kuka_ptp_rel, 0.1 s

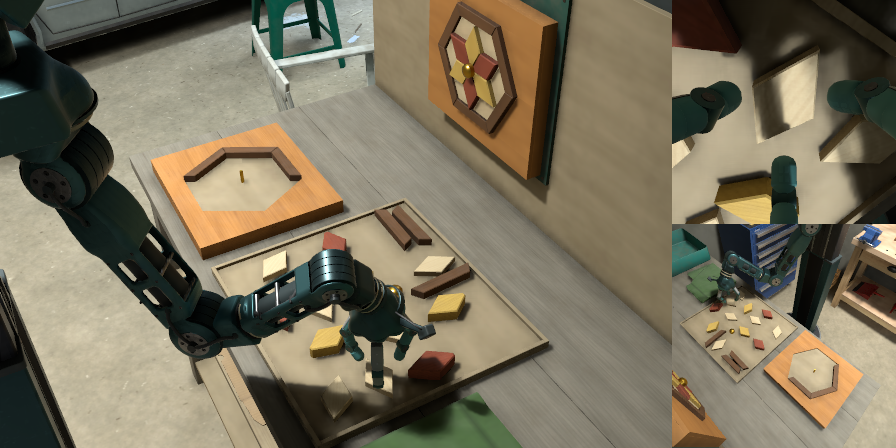R joints 36 21 108 23 -94 151, 458 -224 57, 0 0 -100, -100 -2 0, 61, tips 0 -39 152, 34 20 152, -33 19 153. Torso joints 647. Base. Camera 43 -1060 1098, 31 72 -62, 90 -43 -6

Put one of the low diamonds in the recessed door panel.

PTP_REL {A1 0.04, A2 -0.65, A3 -1.00, A4 0.01, A5 1.50, A6 -0.68}
GRIP(61.1)
